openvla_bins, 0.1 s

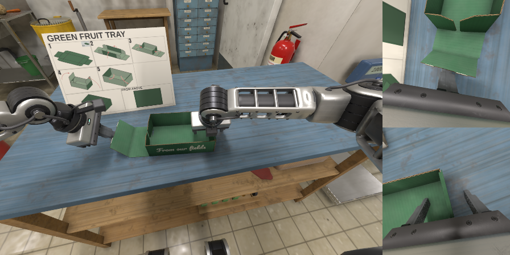R 61 8 534, 5 30 95, 100 -8 -3, 83. L -254 25 485, 31 33 89, 9 92 -37, 0. Base. Head -7 47. Camera 413, 0 -69 -73

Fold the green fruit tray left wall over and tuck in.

128 128 128 128 128 128 194 133 129 130 136 134 139 0 128 128 128 128 128
